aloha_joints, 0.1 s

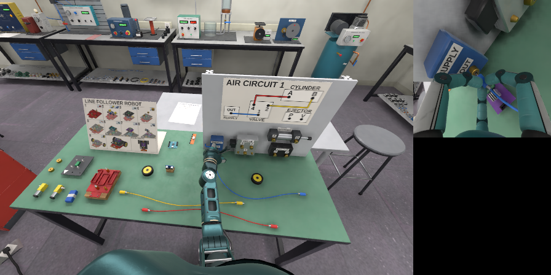R joints -45 17 73 105 12 65, 554 383 59, 68 31 -67, -50 -48 -73, 9, tips 0 -8 133, 13 7 137, -13 8 137. Torso joints 716. Base. Head 41 46. Camera 91 53 772, 53 45 -72, 65 -76 0
[-0.779, 0.299, 1.282, 1.830, 0.213, 1.142, 0.06, 0.000, -0.008, 0.133, 0.013, 0.007, 0.137, -0.013, 0.008, 0.137, 0.716, 0.000, 0.000, 0.000, 0.709, 0.800]

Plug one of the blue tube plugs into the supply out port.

[-0.775, 0.322, 1.245, 1.770, 0.206, 1.202, 0.00, 0.000, -0.008, 0.135, 0.000, 0.002, 0.127, 0.000, 0.003, 0.127, 0.716, 0.000, 0.000, 0.000, 0.709, 0.800]
